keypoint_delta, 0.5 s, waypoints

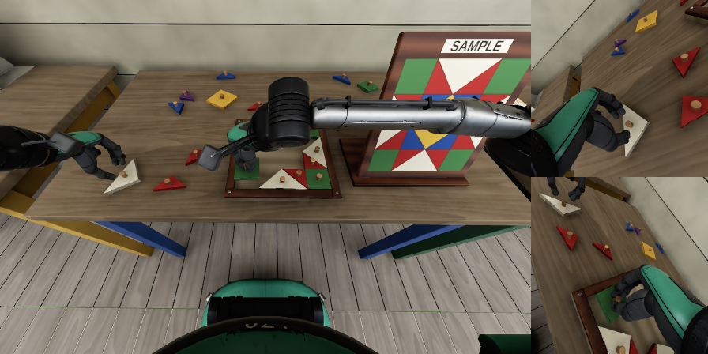R -45 331 254, 0 100 0, -59 0 81, 5, tips 15 36 124, 24 55 126, 6 57 125, -10 42 58, -22 41 52. L -376 354 261, 1 100 1, 7 1 -100, 29, tips 15 -25 124, 24 -68 125, 6 -68 125, -10 -40 66, -21 -39 59. Base. Head 0 44. Camera 405, 0 83 55, 100 0 0

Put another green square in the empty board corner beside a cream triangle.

R503517507492498488499500481t500507498i499497499m500496499r500500500l500500500 L500500500500500496500500505t500500500i500500500m500500500r500500500l500500500 B500500500
